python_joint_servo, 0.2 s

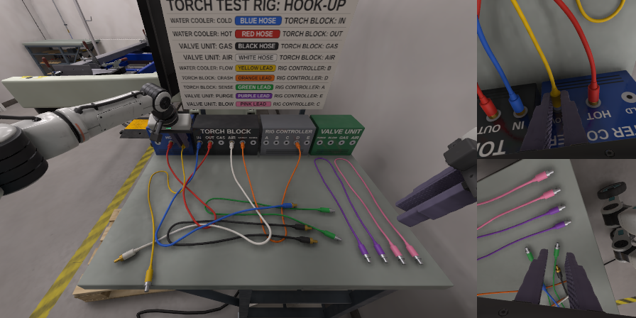R joints 126 88 -104 126 107 -96 -18, 336 -341 183, 11 17 -98, -85 53 -1, 27. L joints 89 21 -95 50 79 -63 31, 729 202 77, 44 -1 -90, 2 100 0, 14. Torso joints 367. Base. Head -2 41. Camera 151 -2 486, 76 -2 -65, -3 -100 0
right.servo_j([2.193, 1.539, -1.821, 2.192, 1.870, -1.668, -0.310])
right.gripper.move(0.027)
left.servo_j([1.561, 0.366, -1.651, 0.876, 1.386, -1.103, 0.548])
left.gripper.move(0.014)
torso.move(0.367)
base.move(0.000, 0.000, 0.000)
head.move(-0.027, 0.710)

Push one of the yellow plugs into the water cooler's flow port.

right.servo_j([2.188, 1.528, -1.826, 2.180, 1.869, -1.662, -0.313])
left.servo_j([1.548, 0.340, -1.644, 0.820, 1.385, -1.083, 0.519])
left.gripper.move(0.000)
